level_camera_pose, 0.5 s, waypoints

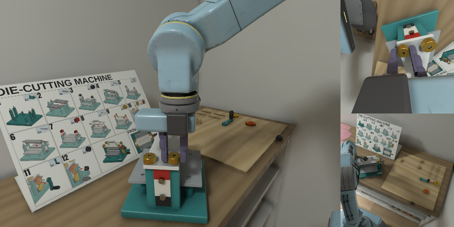R 14 191 321, 0 100 -1, -99 0 16, 24. Base. Camera 336, -1 32 95, 100 3 0
R503548330500600499401500516024 B500500500

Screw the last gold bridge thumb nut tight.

R502548328500600499462501593017 B500500501
